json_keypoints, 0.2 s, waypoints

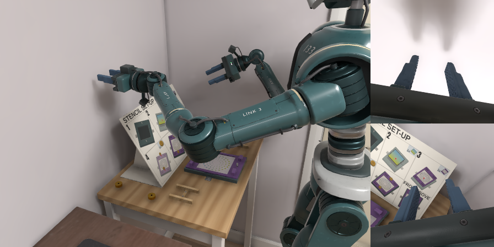R 503 -249 322, 87 27 -41, 47 -71 53, 46. L 741 130 417, 99 -10 4, 10 99 -4, 46. Base. Camera 115 861 674, 38 -81 -44, -91 -40 -4
{"right": {"points": [398.5, -281.4, 371.0, 487.4, -225.3, 304.6, 518.3, -271.8, 339.0]}, "left": {"points": [622.0, 141.6, 412.8, 744.6, 162.8, 415.8, 738.1, 97.0, 418.4]}, "base": [0.0, 0.0, 0.000]}

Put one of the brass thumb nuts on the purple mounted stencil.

{"right": {"points": [398.6, -281.5, 370.6, 487.5, -225.3, 304.1, 518.4, -271.8, 338.5]}, "left": {"points": [634.3, 174.9, 390.8, 750.2, 210.5, 362.9, 756.0, 149.1, 386.8]}, "base": [0.3, -0.1, 0.001]}
